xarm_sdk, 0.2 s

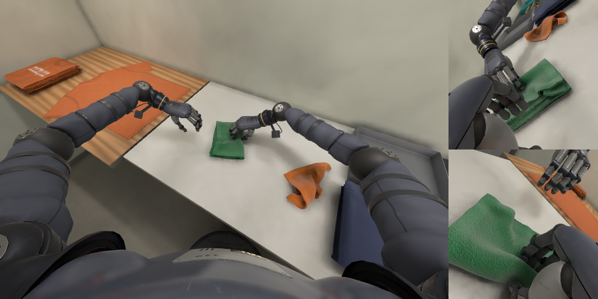R 582 -17 21, 1 25 -97, 2 97 25, 23, tips 16 31 122, 21 67 124, 4 71 124, -13 69 122, -27 70 109. L 558 196 87, -2 -31 -95, 7 95 -31, 50, tips 15 -14 125, 21 -79 126, 4 -80 126, -12 -80 122, -28 -82 110. Base. Head 6 54. Camera 122 7 563, 58 6 -81, 10 -100 0
right.set_servo_cartesian([581.7, -17.4, 20.6, 165.3, 0.1, 178.9])
right.set_gripper_position(203)
right.move_thumb(15.8, 31.4, 122.1)
right.move_index(20.7, 67.5, 124.1)
right.move_middle(3.8, 71.2, 124.2)
right.move_ring(-12.9, 69.0, 121.8)
right.move_little(-27.5, 70.2, 109.3)
left.set_servo_cartesian([558.4, 196.0, 87.3, -162.2, 0.2, 175.6])
left.set_gripper_position(444)
left.move_thumb(14.9, -14.3, 124.7)
left.move_index(20.8, -79.3, 125.5)
left.move_middle(3.9, -79.6, 125.6)
left.move_ring(-12.4, -80.2, 121.5)
left.move_little(-27.6, -81.7, 109.6)
base.move(0.0, 0.0, 0.0)
head.move(5.7, 54.3)

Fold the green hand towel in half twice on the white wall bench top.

right.set_servo_cartesian([581.4, -13.8, 19.0, 163.9, -0.1, 178.9])
right.set_gripper_position(275)
right.move_thumb(15.3, 25.6, 123.3)
right.move_index(20.7, 70.5, 125.1)
right.move_middle(3.8, 72.2, 125.2)
right.move_ring(-12.8, 67.7, 121.6)
right.move_little(-27.4, 70.9, 109.3)
left.set_servo_cartesian([558.6, 196.1, 87.1, -162.2, 0.2, 175.6])
left.set_gripper_position(440)
left.move_thumb(14.8, -14.6, 124.7)
left.move_index(20.8, -79.1, 125.5)
left.move_middle(3.8, -79.5, 125.6)
left.move_ring(-12.4, -80.0, 121.5)
